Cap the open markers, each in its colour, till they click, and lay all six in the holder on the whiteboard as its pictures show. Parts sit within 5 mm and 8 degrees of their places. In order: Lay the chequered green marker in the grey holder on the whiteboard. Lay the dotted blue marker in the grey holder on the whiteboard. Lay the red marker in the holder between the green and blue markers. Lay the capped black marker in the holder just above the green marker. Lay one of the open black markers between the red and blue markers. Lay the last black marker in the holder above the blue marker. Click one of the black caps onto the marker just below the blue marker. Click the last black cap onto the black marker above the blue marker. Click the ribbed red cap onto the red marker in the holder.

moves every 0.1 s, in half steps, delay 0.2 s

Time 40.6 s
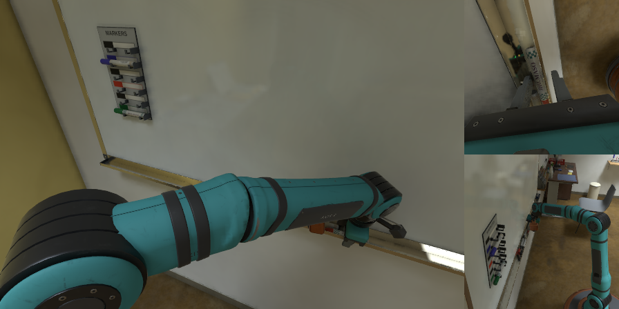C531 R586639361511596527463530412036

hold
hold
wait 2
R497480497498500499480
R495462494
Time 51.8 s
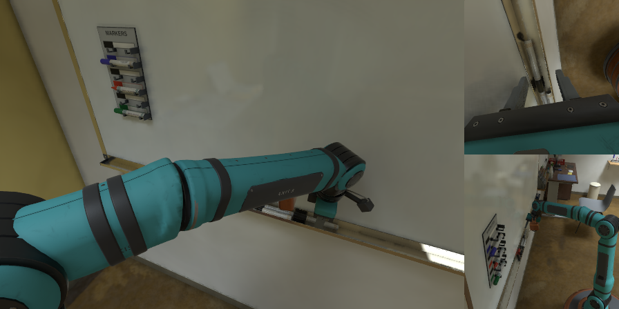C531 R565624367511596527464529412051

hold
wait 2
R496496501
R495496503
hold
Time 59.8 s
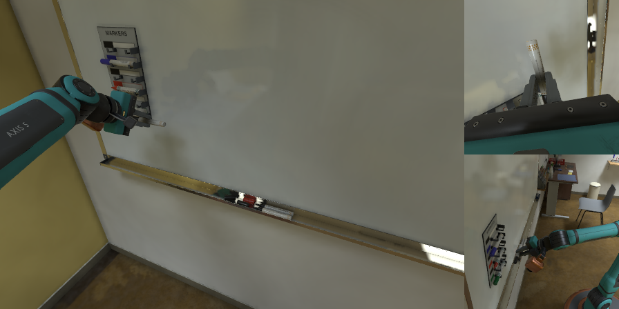C531 R432568415538551577480586453015

R405460560533500487500
R418464553531498488500
R440472541524498490500
R459478527517500492500
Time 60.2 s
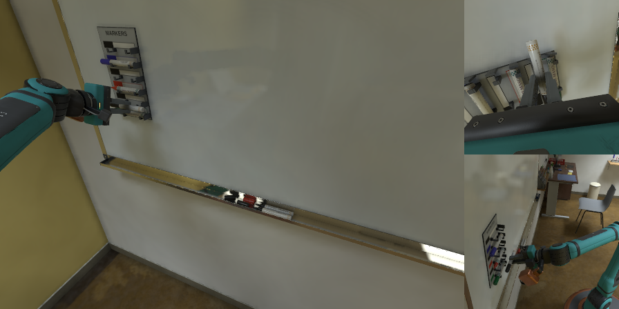C531 R414561427542533585487594470015

R478488512510500495500
hold
R499496498
hold
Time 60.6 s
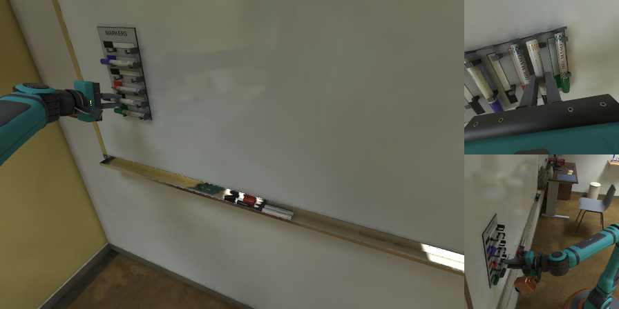C531 R406558432543523587491597479015

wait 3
R502498494
R504498493
hold
hold
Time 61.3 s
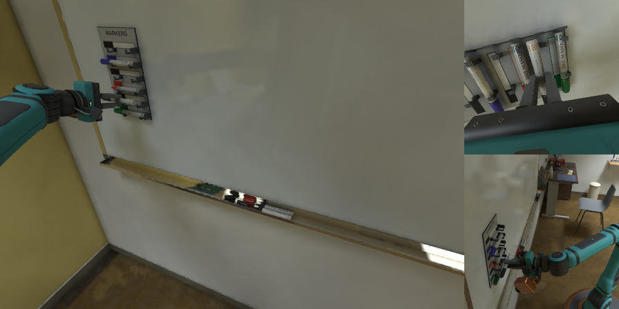C531 R407558432542523588491597479015

hold
R507498512502498501500
R511498528
R517500541502496501500
R515502540
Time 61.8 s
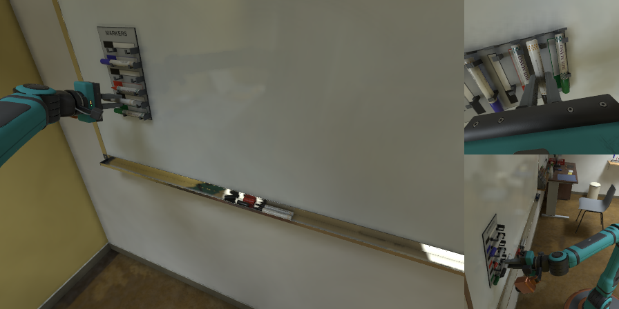C531 R407558432542523588491597479015

R512512524
R505518510
R502516499
hold
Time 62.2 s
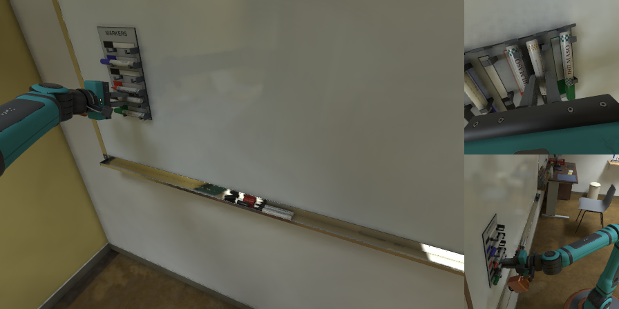C531 R410559439541522589491597479015

hold
hold
R499498498499500502510
R499498498500500500508
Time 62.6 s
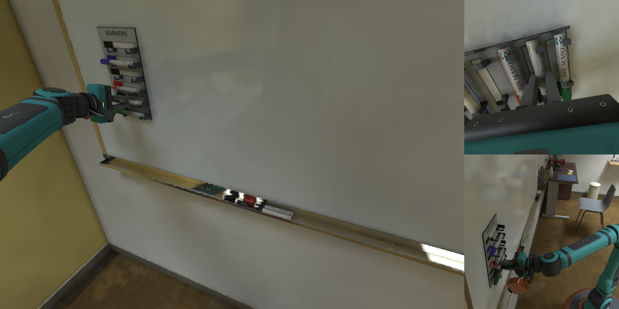C531 R410561439541522589492598480015

hold
hold
R500496494
R493492475
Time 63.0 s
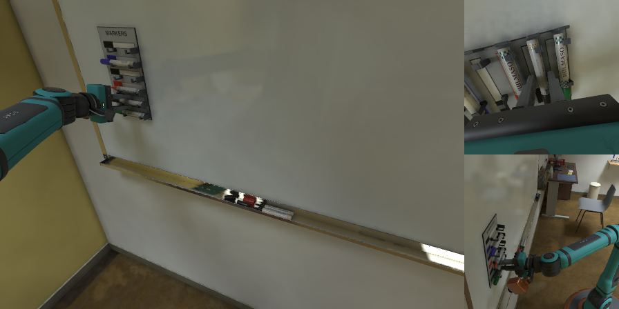C531 R410562440541522589491597479023

R486488454498500501500
R495492432490500505500
R513502420481498509500
R539522424471500512500
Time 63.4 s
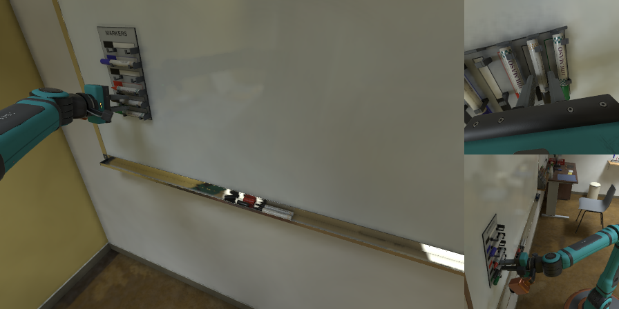C531 R409561437541523589492597479023

R560534432464500515500
R576546439459500517500
R587550438459498517500
R598552437464498515500
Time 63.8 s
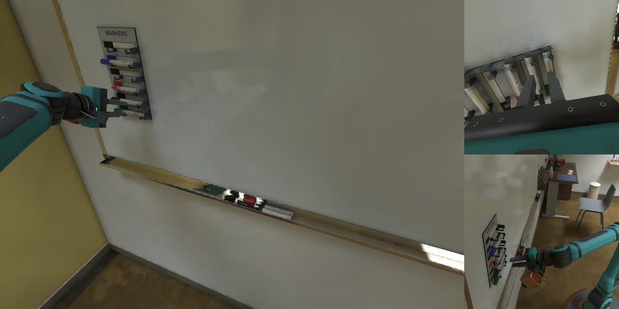C531 R414564424538538584485593465023

R604552437471500512513
R609552442478500510500
R611552443483500508500
R611552447488500505500
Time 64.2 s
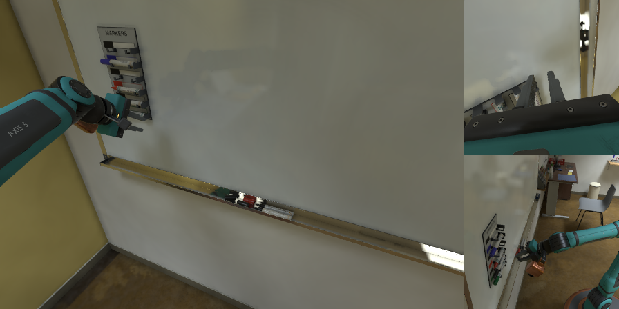C531 R430573413533559574478581446028

R611550447491502502500
R611550449495502503500
R612550452496502501500
R614550452496500501500
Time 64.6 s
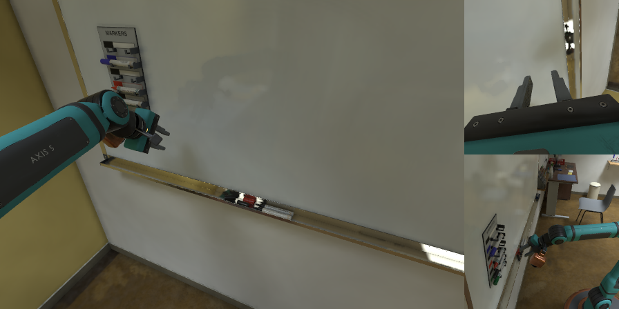C531 R450583404530566569475575439036

R615552457493500502500
R614556459491500504500
R615558463486500504500
R614562467481502507500
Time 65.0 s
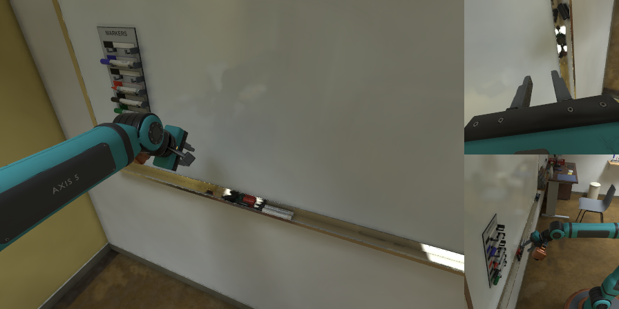C531 R470592395529568567474573437036

R613564471477502508500
R614566475472502511500
R613568479469500512500
R609570482464500515500
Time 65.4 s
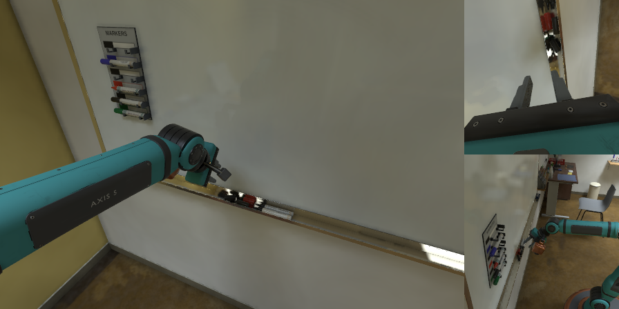C531 R490603389526575561471566431036

R606568487462500516500
R592562492463500514500
R574552495465500513500
R553538497472502509500
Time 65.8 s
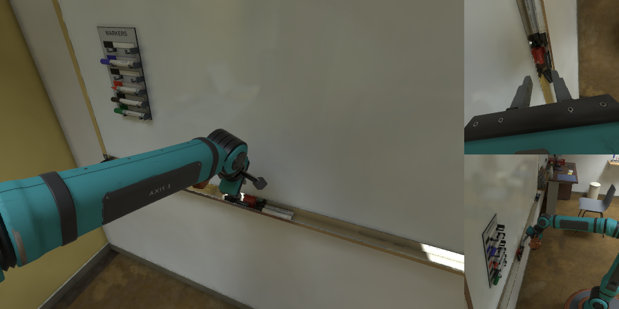C531 R510615386518588545466548419036

R536524498481502507500
R519512499
R506504500496500501500
hold
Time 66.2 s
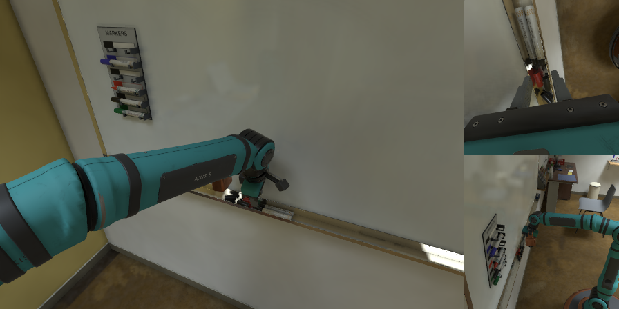C531 R521623385512595529463531412036

hold
hold
hold
hold
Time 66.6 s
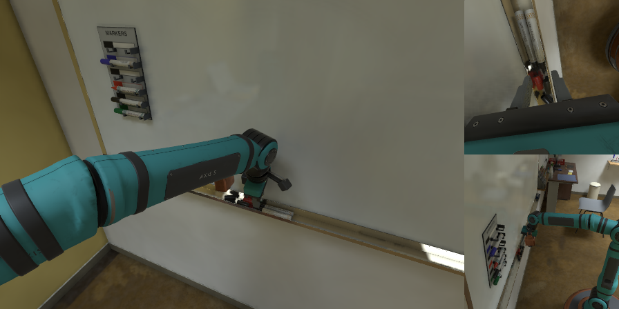C531 R522624385511596527463529412036

R498498499
R496498501
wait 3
R499512498
R499526496
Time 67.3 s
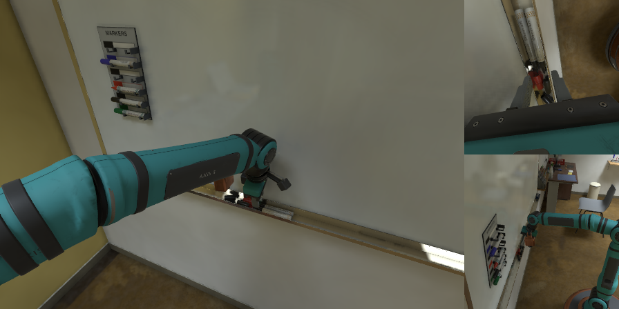C531 R521624386511596527463529412036

R499540496
R499544496
R499546496
R501546496
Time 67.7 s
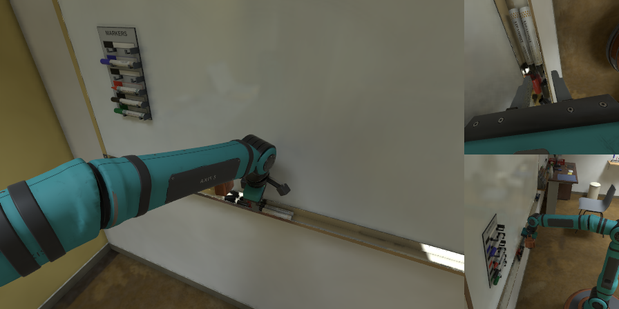C531 R521629385511596527463529412036

R510532493
R520516487
R535502481
R551500475
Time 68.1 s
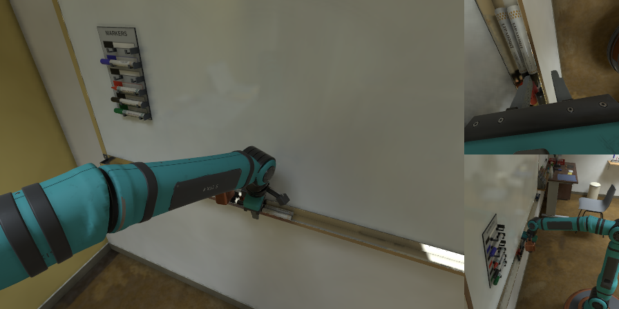C531 R522636385511596527463529412037

R565502471
R574502468
R574500468
R569498470
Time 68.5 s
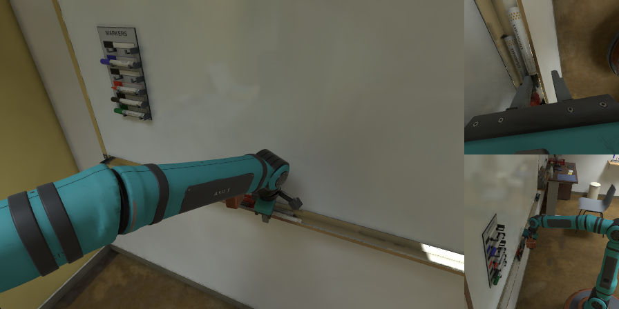C531 R531636381511596527463530412037

R557488477
R549476481
R548468485
R551470488
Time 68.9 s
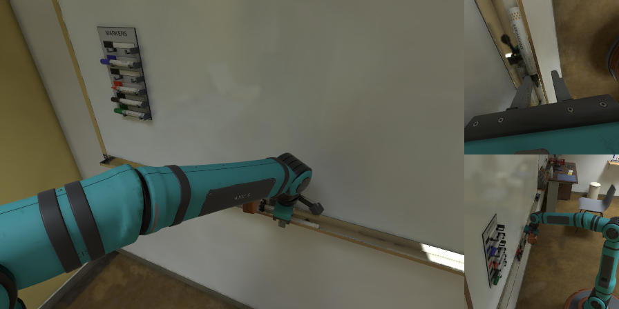C531 R543636376511596527463529412036

R546478491
R535484494
R520490495
hold
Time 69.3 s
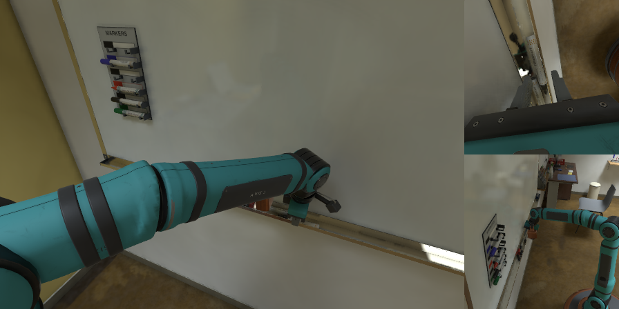C531 R552631374511596527463529412036

hold
hold
R499512502
R503528505
R505540506
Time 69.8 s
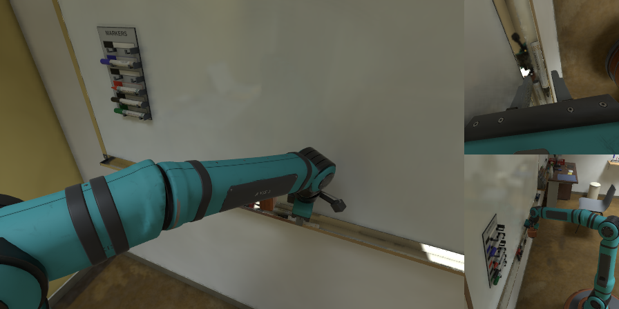C531 R554631373511596527463529412036

R505538506
R501528502
R500518500
hold
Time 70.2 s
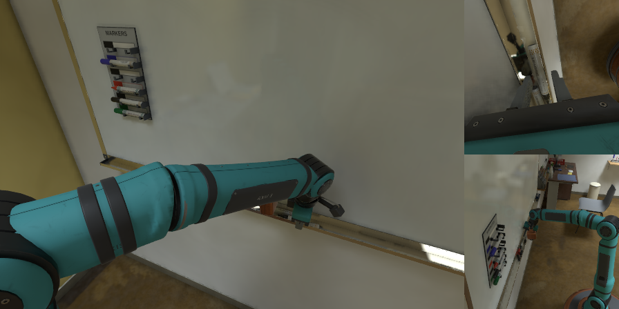C531 R554637374511596527463529412036

hold
R500500500
R500500500500500500482
hold
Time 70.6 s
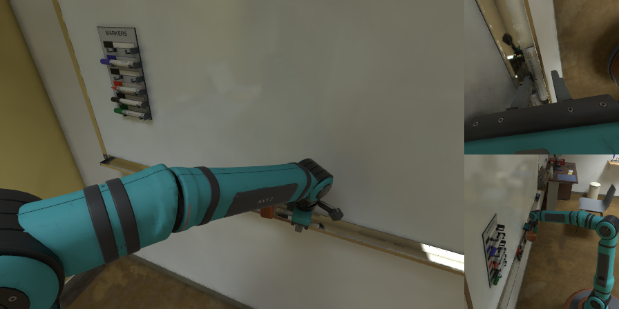C531 R555639374511596527463529412036

hold
R497498497
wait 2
R497480497500500500480
R495462494
